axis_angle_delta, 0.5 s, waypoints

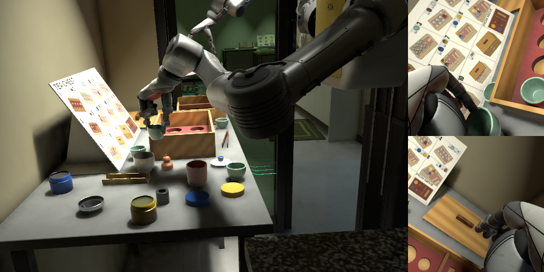R 487 -492 284, 0 0 -100, 100 0 0, 104, tips 9 -10 133, 25 112 135, 7 113 135, -11 113 131. L 628 66 121, 11 14 -99, -79 62 0, 29, tips 13 -19 134, 16 -79 135, 7 -48 68, -11 -47 60. Base. Camera 489 986 372, 0 -95 -30, -100 1 -5

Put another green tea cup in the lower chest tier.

right position: 0.0 0.0 0.0; rotation: 0.97 -0.23 0.12 0.1; thumb: 0.0 0.0 0.0; index: 0.0 0.0 0.0; ring: 0.0 0.0 0.0
left position: -1.8 -11.8 2.3; rotation: -0.07 -0.02 1.00 3.0; gripper: 1.3; thumb: 0.1 -1.4 -0.2; index: 0.2 1.2 -0.2; middle: 0.0 0.0 0.0; ring: 0.0 0.0 0.0
